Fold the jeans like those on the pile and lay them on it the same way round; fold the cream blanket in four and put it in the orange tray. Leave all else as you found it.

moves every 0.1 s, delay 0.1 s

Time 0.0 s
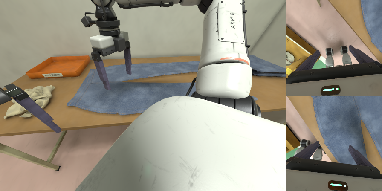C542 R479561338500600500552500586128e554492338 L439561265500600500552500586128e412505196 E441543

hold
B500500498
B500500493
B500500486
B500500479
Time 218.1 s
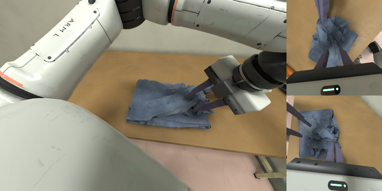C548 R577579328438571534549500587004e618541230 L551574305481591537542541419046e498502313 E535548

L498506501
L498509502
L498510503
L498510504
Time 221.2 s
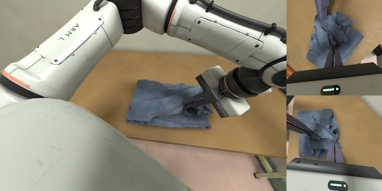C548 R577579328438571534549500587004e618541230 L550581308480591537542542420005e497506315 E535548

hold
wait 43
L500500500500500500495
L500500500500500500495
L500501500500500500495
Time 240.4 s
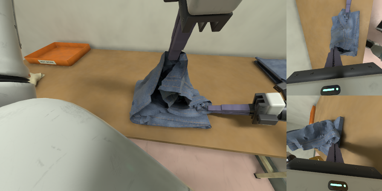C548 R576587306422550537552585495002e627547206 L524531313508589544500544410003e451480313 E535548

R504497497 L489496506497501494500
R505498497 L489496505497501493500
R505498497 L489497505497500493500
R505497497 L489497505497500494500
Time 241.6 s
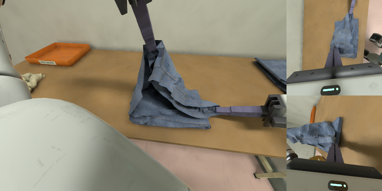C548 R581584302422550537552585495002e628546203 L511529320533588534509533406003e423496318 E535548

hold
hold
hold
hold
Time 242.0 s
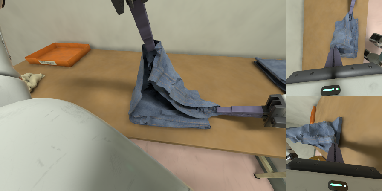C548 R581584302422550537552585495002e628546203 L511529320533588534508533406003e422496318 E535548

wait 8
R501500499 L498499500
R502500499 L496498501
R503500499 L494497501
R504499499 L493496502
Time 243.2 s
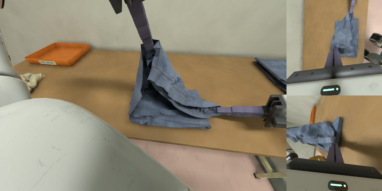C548 R581584302422550537552585495002e628546203 L510528320533588534508533406003e422497318 E535548

R504499498 L493496502
R504499498 L493496502
R504499499 L493497501
R504500499 L494497501
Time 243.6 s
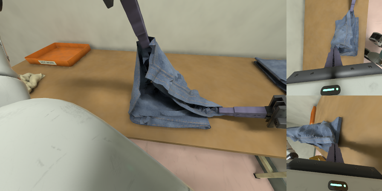C548 R583584301422550537552585495002e628546202 L507527321533588534508533406003e419498318 E535548

R502500499 L495498501
R502500499 L496498501
Le497499497
hold
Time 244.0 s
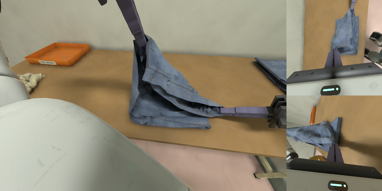C548 R584584301422550537552585495002e628546202 L505526321533588534508533406003e418499317 E535548

hold
hold
hold
hold
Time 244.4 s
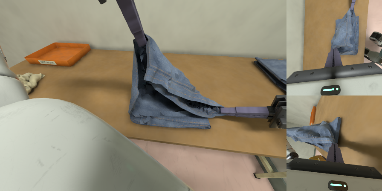C548 R584584301422550537552585495002e628546202 L505526321533588534508533406003e417498317 E535548

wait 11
R501500499 L498499500
R503500498 L497498500
R505499497 L495498501
R506499497 L494498501
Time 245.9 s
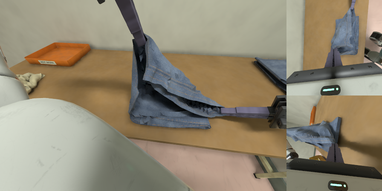C548 R585584301422550536552585495002e628546201 L504526321533588534508533406003e417499317 E535548

R505500498 L494498501
R505500498 L495498501
R504500498 L496498501
R503500498 L497498501
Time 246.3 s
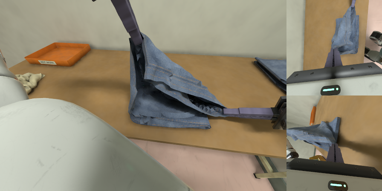C548 R587583300422550537552585495002e628546201 L502525322533588534508533406003e415500316 E535548

R502500499
hold
hold
hold
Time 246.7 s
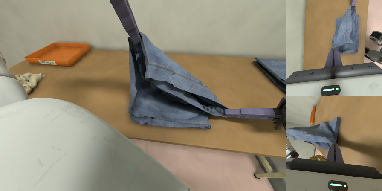C548 R587583299421550536552585495002e628546201 L502525322533588534508533406003e415500316 E535548

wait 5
R501501500 L504500498
R500502500 L509501496
R500504500e500498500 L514501495
R499504500 L517501494
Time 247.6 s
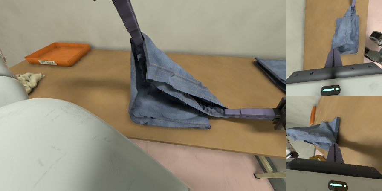C548 R587584299422550537552585495002e628546201 L504526321533588534508533406003e418498317 E535548

R500503500 L517501494
R499504500 L515502495
L512501496499500499500
R499501500 L509500497
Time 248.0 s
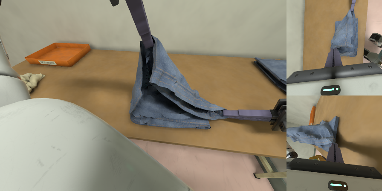C548 R587586300422550537552585495002e628547201 L511527319532588534508533406003e423495318 E535548

hold
L501500499
hold
hold
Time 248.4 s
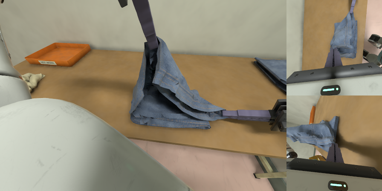C548 R587586300422550536552585495002e628547201 L513527318533588533509532406003e424495318 E535548

L500499500
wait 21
R501500500500500500509
hold
hold
hold
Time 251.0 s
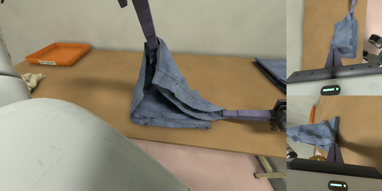C548 R587586300422550537552585495004e628547201 L513527318533588533509532406003e424495318 E535548

hold
hold
R500500499500500500512
hold
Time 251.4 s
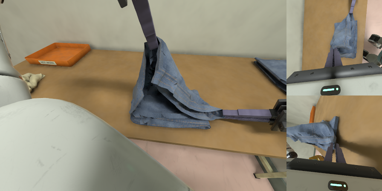C548 R587586300422550537552585495021e628547201 L513527318533588533509532406003e424495318 E535548

hold
hold
R499500500500500500513
hold
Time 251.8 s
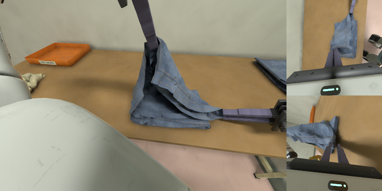C548 R587586299422550537552585495033e628547201 L513527318533588533509532406003e424495318 E535548

R500500500
hold
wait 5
R510499497500500500504
R519497493500500500511
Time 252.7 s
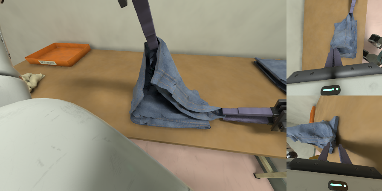C548 R587586299422550536552585495036e628547200 L513527318533588533509532406003e424495318 E535548

R519494489
R512490485500500500517
R501485479
R490481475500500500507
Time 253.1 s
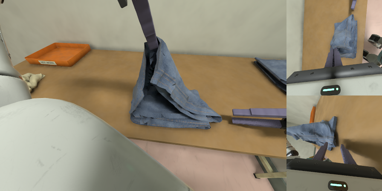C548 R594583294422550537552585495056e629545194 L513527318533588533509532406003e424495318 E535548

R483481478499503501500e501490467
R481484483499507502505e500488468
R478486487498511503500e498491467
R475487491497514503505 Le499497497
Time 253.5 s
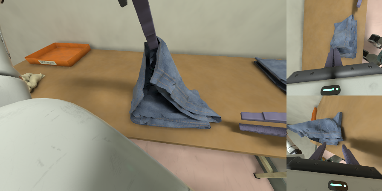C548 R586575285424550542550586490068e629540180 L513527318533588533509532406003e424495318 E535548

R474490494497515503500
R475492497498513503500
R479495499499510503500
R484496501499507502500
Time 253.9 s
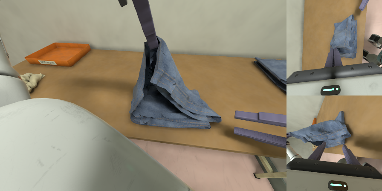C548 R575571283432548555543587477073e627538170 L513527318533588533509532406003e424494317 E535548

R492498500500504501500
R497499500500501500503
hold
hold
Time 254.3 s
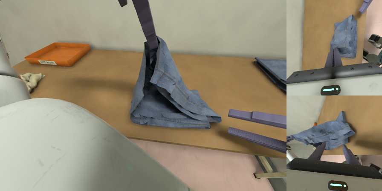C548 R572570283435548559541587474073e626538169 L513527318533588533509532406003e424494317 E535548

hold
R500500500500500500503
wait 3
L501499500
L502499502 B498500500
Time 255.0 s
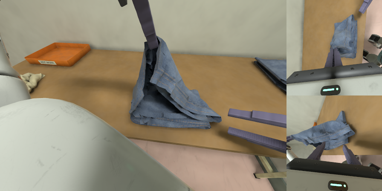C548 R572570283435548559541587474076e626538169 L513527318533588533509532406003e424494317 E535548

L502500504 B496500500
L503500505 B493500500
L505499507 B491500500
L506499508 B490500500
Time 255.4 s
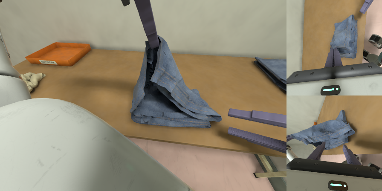C548 R572570283435548559541587474076e626538169 L514527320533589533509532406003e425494317 E535548

L507499509 B489500500
L508500511 B487500500
L508500512 B486500500
L508499512 B485500500
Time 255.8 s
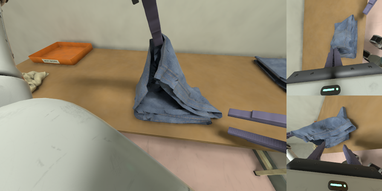C548 R572570283435548559541587474076e626538168 L517527325533589533508532406003e427494319 E535548

L509499513 B484500500
L509499513 B484500500
L509499513 B485500500
L509499512 B485500500
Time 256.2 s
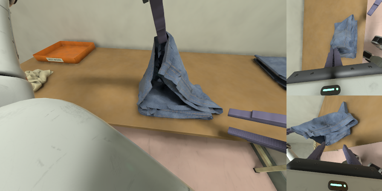C548 R572570283435548559541587474076e626538168 L521527330533589533508532406003e430495320 E535548

L509500511e506497500 B485500500
L508499511 B487500500
L507499510 B488500500
L506500509 B490500500
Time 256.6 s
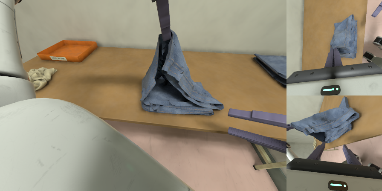C548 R572570283435548559541587474076e626538169 L525527335533589533509532406003e433494321 E535548

L505499507 B491500500
L504499506 B493500500
L503500504 B495500500
hold
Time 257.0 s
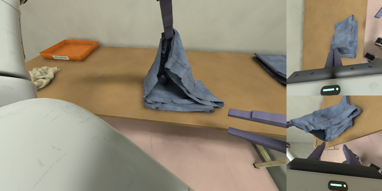C548 R572570283435548559541587474076e626538169 L527527338533589533509532406003e435494322 E535548

hold
hold
hold
hold
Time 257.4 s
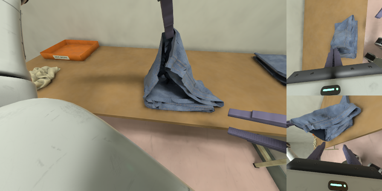C548 R572570283435548559541587474076e626538169 L527527339533588533509532406003e435494322 E535548

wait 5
R498500504500503502500
R496499508500507504503
R494499511500510506500
R493498513500512508505
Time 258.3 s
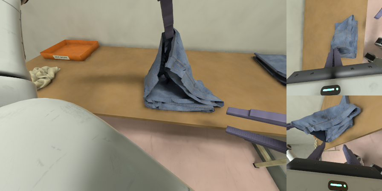C548 R571570286437546563536589471076e626538169 L527527339533588533509532406003e435494322 E535548

R492499514500513509500
R492499514500514509503
R492498514501514509500
R493498513501513508503
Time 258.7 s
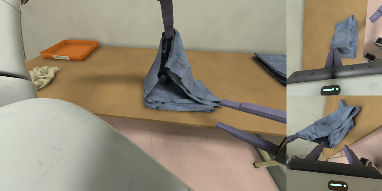C548 R568570292446538575517592466084e627538170 L527527339533588533509532406003e435494322 E535548

R495499510500511506500
R496499507500507505500
R496500505500505504500
R496501504499505503500e502498506
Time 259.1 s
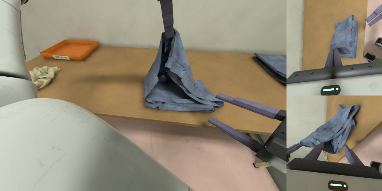C548 R565569296453533582504594465087e627535173 L527527339533588533509532406003e435494322 E535548

R495500505500506504500e501507506 Le499499499
R494500507500508505503e501522506 Le499500499
R495499509500510506500
R496498511501511508504
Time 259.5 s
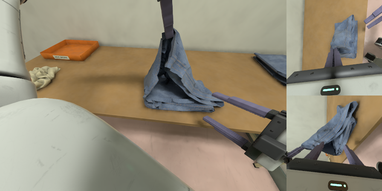C548 R563569298460530586495593465087e628543176 L527527339533588533509532406003e435494322 E535548

R494498512501512509500
R492498512501512510500e494541518
R492498512502512511500e490546518
R492499511502512512504e485549519
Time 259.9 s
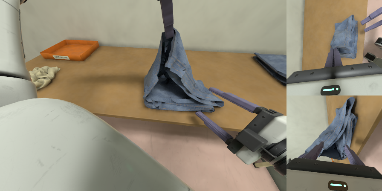C548 R560569304471524593476592468091e625560183 L527527339533588533509532406003e435494322 E535548

R491500511502512511500e480551520
R491500510502512511500e474552521
R490500510502512511500e468552521
R491500509502511510504e463549520
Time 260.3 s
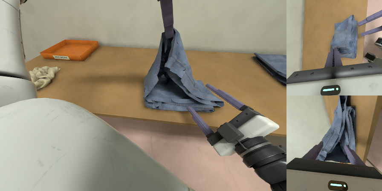C548 R556568308484518597455586477095e615582193 L527527339533588533509532406003e435494322 E535548

R492500508502510509500e459544516
R493501506501509508500e461536512
R494500505501507506500e468525509
R496500503501504504500e480515505 L500500500
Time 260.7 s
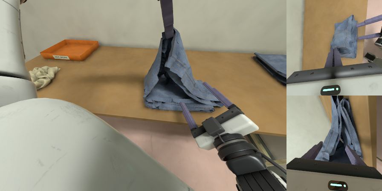C548 R553569311495515599443581485099e602595197 L527526338533588533509532406003e435494322 E535548

Re491507502
hold
R500500500
hold
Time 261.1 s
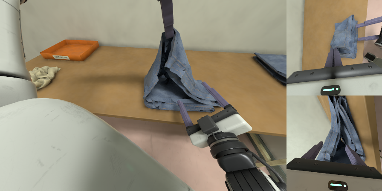C548 R552569312498514599439579488099e596599199 L527527339533588533509532406003e435494322 E535548

hold
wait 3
R500501506e493504504
R501501514e486508507
R501501520e482509511
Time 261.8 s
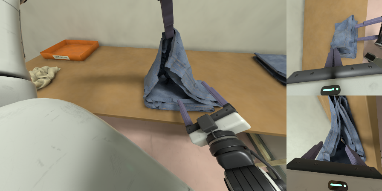C548 R552569315498514599439579488099e594601200 L527526339533588533509532406003e435494322 E535548

R501501524e481508515
R501503526e481507516
R502502526500500500497e481506516
R502502524e480506515
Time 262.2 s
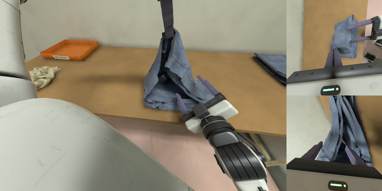C548 R553570325498514599439579488099e588604205 L527527339533588533509532406003e435494322 E535548

R501502521e481505513
R501501516e485504510
R501500511e489502507
R500501506
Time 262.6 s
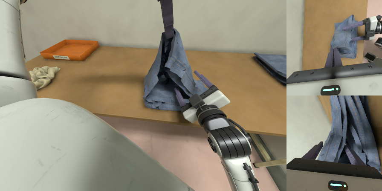C548 R553570334498514599439578488096e579606212 L527527339533588533509532406003e435494322 E535548

hold
hold
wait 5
R500500499500500500484
hold
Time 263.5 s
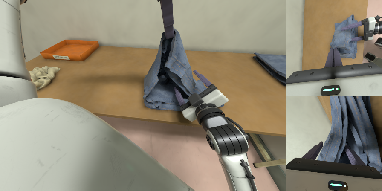C548 R553571334498514599439579488096e579606212 L527527339533588533509532406003e435494322 E535548

R500500500
hold
hold
hold
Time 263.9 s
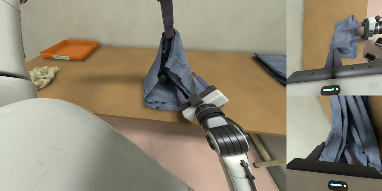C548 R553571334498514599439579488080e579606212 L527527339533588533509532406003e435494322 E535548

R500499500500500500484
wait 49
R500500500500500500490
R500500500500500500490
R500500500500500500490
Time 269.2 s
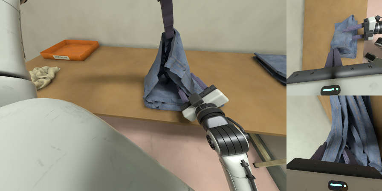C548 R553570334498514599439579488064e579606212 L527527339533588533509532406003e435494322 E535548

hold
R500500500500500500494
hold
hold
hold
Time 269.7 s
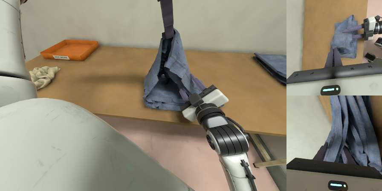C548 R553570334498514599439579488054e579606212 L527527339533588533509532406003e435494322 E535548

hold
hold
R500500500500500500490
R500500500500500500490
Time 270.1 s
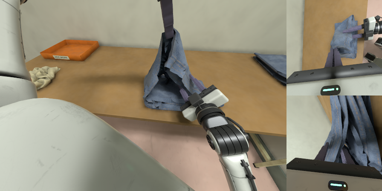C548 R553570334498514599439578488039e579606212 L527527339533588533509532406003e435494322 E535548

R500500500500500500494
hold
hold
hold
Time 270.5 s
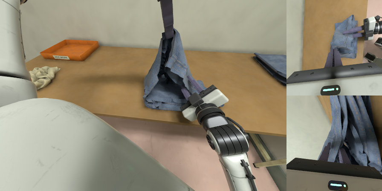C548 R553571334498514599439578488032e579606212 L527527339533588533509532406003e435494322 E535548

R500500500500500500490
R500500500500500500490
R500500500500500500494
hold
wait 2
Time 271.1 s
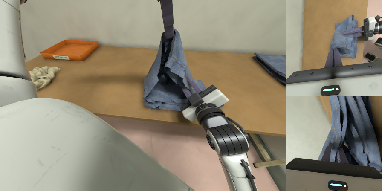C548 R553571334498514599439578488022e579606212 L527527339533588533509532406003e435494322 E535548

hold
hold
R500500500500500500492
R500500500500500500492
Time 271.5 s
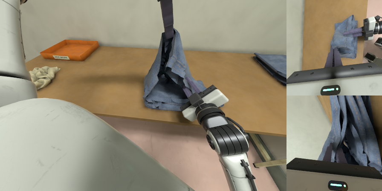C548 R553571334498514599439578488006e579606212 L527527339533588533509532406003e435494322 E535548

R500500500500500500495
hold
hold
hold
hold
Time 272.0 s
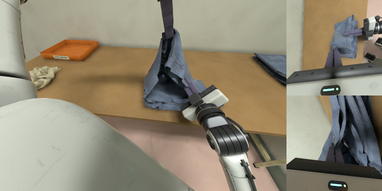C548 R553571334498514599439578488004e579606212 L527527339533588533509532406003e435494322 E535548

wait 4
R501497502499497500500 L502500500
R503492505498494499500 L504501499501501500500
R504489508497491499500 L506502499502501501500
R504486510497489500500 L507502499503501501500
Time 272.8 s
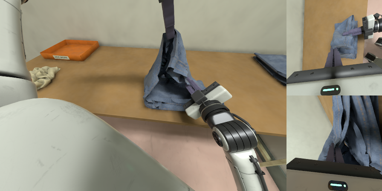C548 R555568336491517598441579481004e586602215 L529527338533588534508533406003e436494322 E535548

R505485510497488500500 L508502499
R506486510496487500500 L508503499502501500500
R506489510496487500500 L508503499503501501500
R506491510497487499500 L508503499503501501500
